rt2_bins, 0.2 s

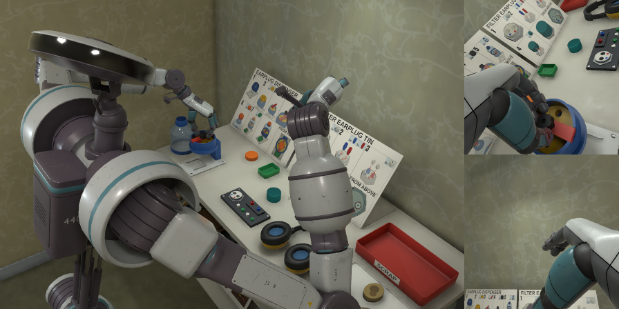R 641 -70 561, 40 74 -55, 89 -15 43, 119, tips 21 -14 152, 30 130 154, 6 130 155. L 630 500 155, 1 0 -100, -70 72 0, 23, tips 23 -35 153, 33 -83 154, 8 -74 154. Camera -253 -874 1193, 49 65 -58, 80 -60 0

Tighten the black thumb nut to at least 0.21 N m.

0 128 128 128 128 128 128 0 128 128 128 128 128 128 128 128 128 128 128 128 128 128 128 191 128 133 128 128 124 128 128 122 128
